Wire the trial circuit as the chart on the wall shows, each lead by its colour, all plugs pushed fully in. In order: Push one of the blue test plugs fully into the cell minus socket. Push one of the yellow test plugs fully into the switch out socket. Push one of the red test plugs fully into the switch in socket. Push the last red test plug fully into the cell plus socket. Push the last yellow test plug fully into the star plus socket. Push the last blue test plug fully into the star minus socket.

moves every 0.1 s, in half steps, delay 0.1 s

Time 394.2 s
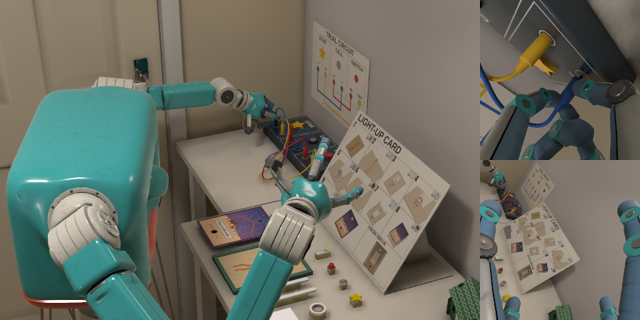C530 R534687550530512595594511469126t500427623i572500623m500572623r428500623e481738476 L523777798573555540450583476000t500525623i508500624m500517579r492500622e424735738

L498512501
L498518501
L497524499i498500499r502500501
L496528500i496500498r504500501
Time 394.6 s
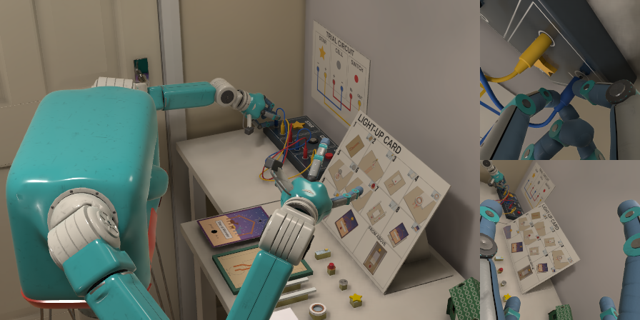C530 R534687550530512595594511469126t500427623i572500623m500572623r428500623e481738476 L523778798573555540450584477000t500525623i509500624m500517579r492500622e425736737

Li494500498r507500500
Li493500497
L497520499i491500497r510500497
Li489500495r510500494
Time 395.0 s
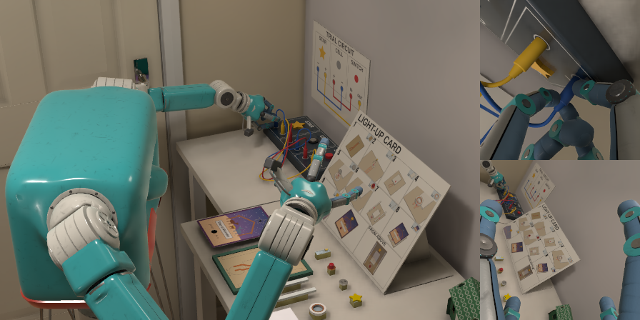C530 R534687550530511595594511469126t500427623i572500623m500572623r428500623e481738476 L523779798574554540451584477000t500525623i509500624m500517579r492500625e425736737

L499518498
L499512498
L497504499
L498498501
L500492500
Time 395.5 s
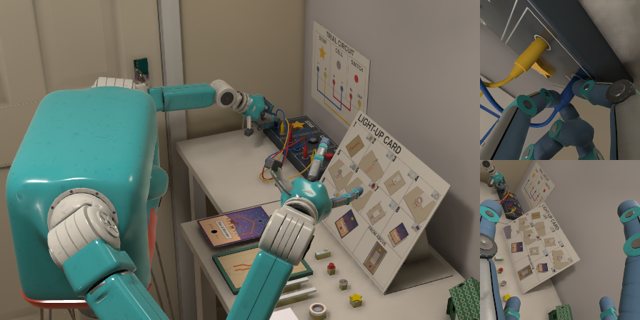C530 R534687550530512595594511469126t500427623i572500623m500572623r428500623e481738476 L523779798573555540450583476000t500525623i508500624m500517579r491500625e424736737

L500492500i497500498r503500497
L500492500i496500497r505500496
Li496500496
Li494500495r508500495
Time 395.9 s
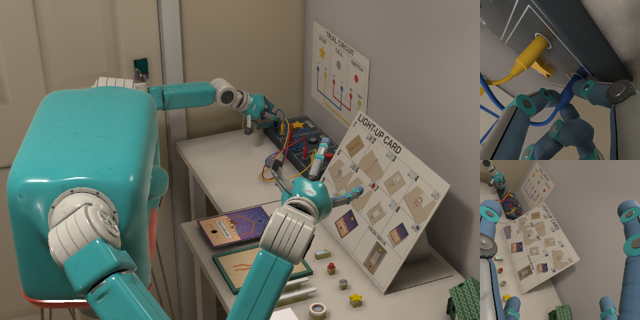C530 R534687550530512595594511469126t500427623i572500623m500572623r428500623e481738476 L523778798573556540449583476000t500525623i508500624m500517579r491500623e424735738

Li493500495r509500495
Li491500496r511500495
Li508500500r492500500
hold
Li508500500r492500500
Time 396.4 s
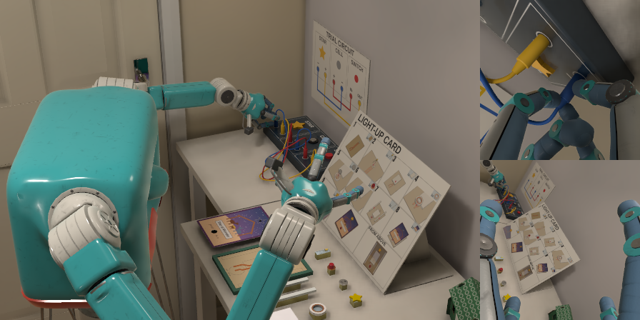C530 R534687550530512595594511469126t500427623i572500623m500572623r428500623e481738476 L523778798573556540449583476000t500525623i510500622m500517579r490500623e424735738

Li508500500r492500500
Li503500501r496500501
Li501500501r499500501
Li499500501
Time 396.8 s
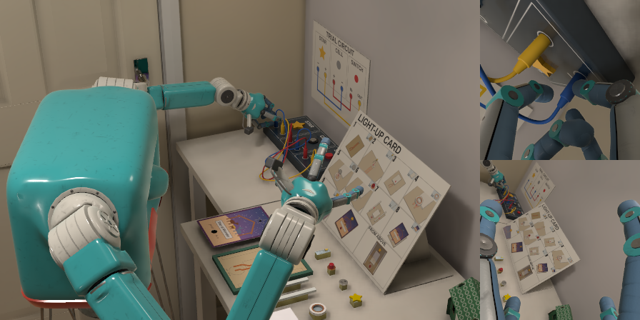C530 R534687550530512595594511469126t500427623i572500623m500572623r428500623e481738476 L523778798573556540449583476000t500525623i518500623m500517579r482500624e424735738

hold
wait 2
L494496497
L486494492
L474488485500498500500
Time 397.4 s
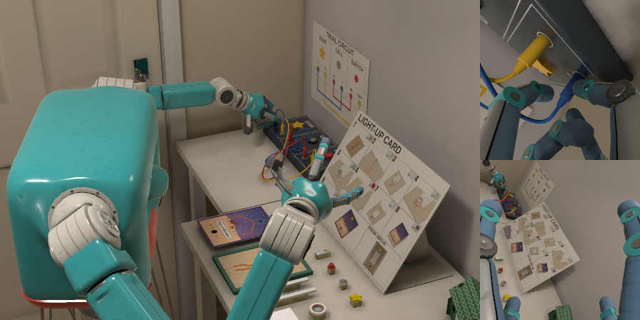C530 R534687550530512595594511469126t500427623i572500623m500572623r428500623e481738476 L521777797573556540449583476000t500525623i517500623m500517579r483500624e422735738

L465482478500496500500
L457474467500492500500
L451464456500488500500
L449456448500482500500
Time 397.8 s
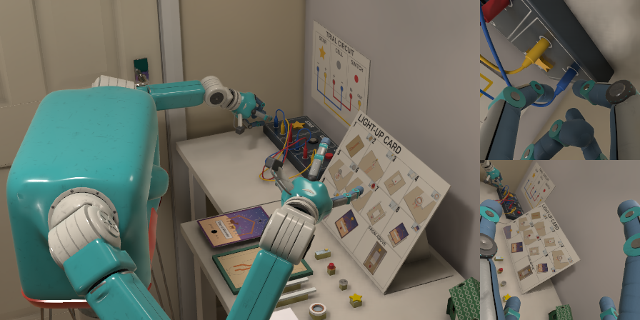C530 R534687550530512595594511469126t500427623i572500623m500572623r428500623e481738476 L513772790570556544451583473000t500525623i517500623m500517579r483500624e411736735

L450450445500478500500
L456452449500480500500
L463458457500482500500
L473470467500486500500
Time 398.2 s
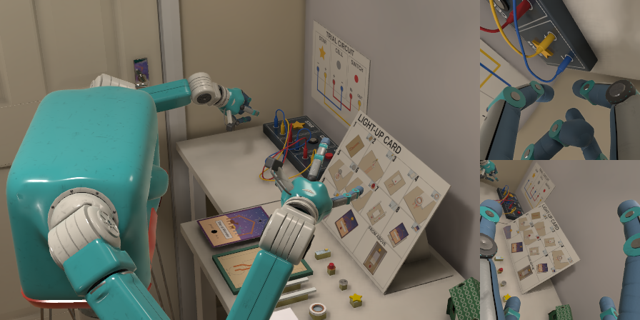C530 R534687550530512595594511469126t500427623i572500623m500572623r428500623e481738476 L503763779563556554455583466000t500525623i517500623m500517579r483500624e401741730

L481480478500492500500
L492490489500496500500
hold
hold
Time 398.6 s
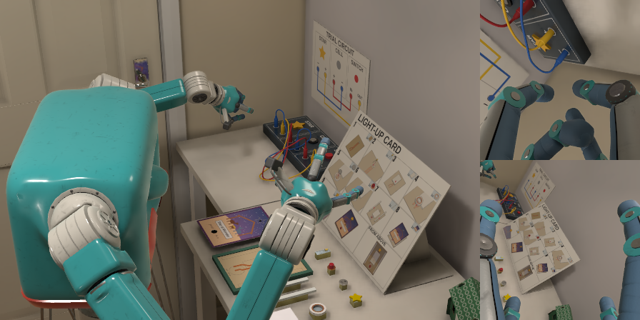C530 R534687550530512595594511469126t500427623i572500623m500572623r428500623e481738476 L501760777561556556457583465000t500525623i517500623m500517579r483500624e399742728

hold
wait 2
Lt500504500i512500499m500473536r488500499
Lt500513500i518500500m500451542r483500500
Lt500520500i523500500m500445535r477500500
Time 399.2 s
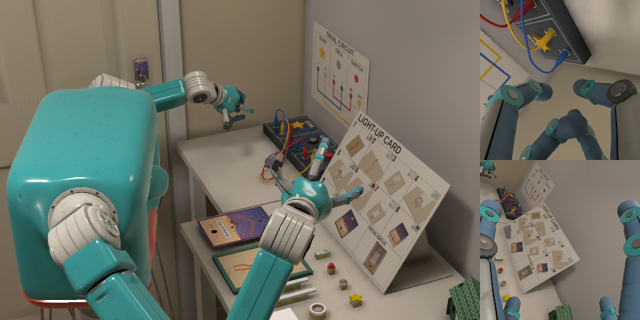C530 R534687550530512595594511469126t500427623i572500623m500572623r428500623e481738476 L501760777561556556457583465017t500530623i525500623m500500608r475500623e399742728

Lt500523500i528500500m500449515r472500500
Lt500526500i531500500m500458505r469500500
Lt500527500i532500500m500463501r468500500
Lt500520500i519500500m500478500r481500500
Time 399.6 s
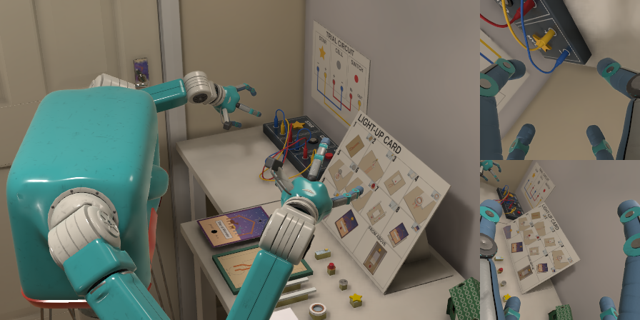C530 R534687550530512595594511469126t500427623i572500623m500572623r428500623e481738476 L501760777561556556457583465107t500562624i560500625m500442625r440500625e399742728

Li511500499m500488499r488500498
Li505500499m500494499r495500499
Lm500496499
hold
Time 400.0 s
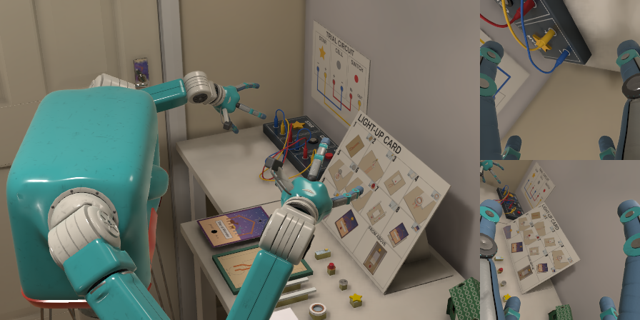C530 R534687550530512595594511469126t500427623i572500623m500572623r428500623e481738476 L501760777561556556457583465126t500572624i573500623m500428623r427500623e399742728

hold
hold
hold
hold
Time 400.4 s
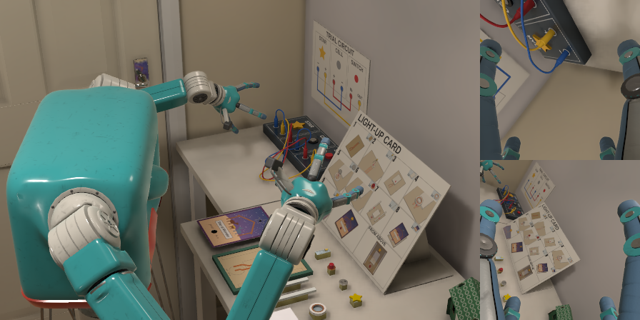C530 R534687550530512595594511469126t500427623i572500623m500572623r428500623e481738476 L501760777561556556457583465126t500573624i573500623m500428623r427500623e399742728

hold
hold
hold
hold
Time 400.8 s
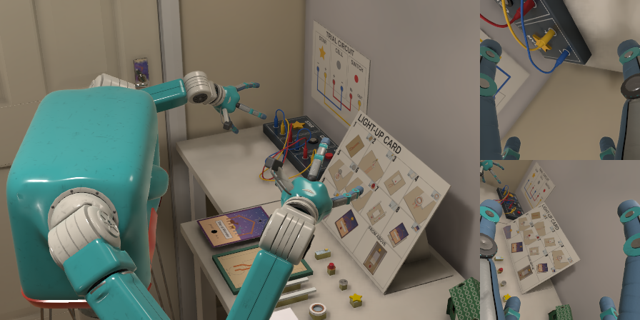C530 R534687550530512595594511469126t500427623i572500623m500572623r428500623e481738476 L501760777561556556457583465126t500573624i573500623m500428623r427500623e399742728

done
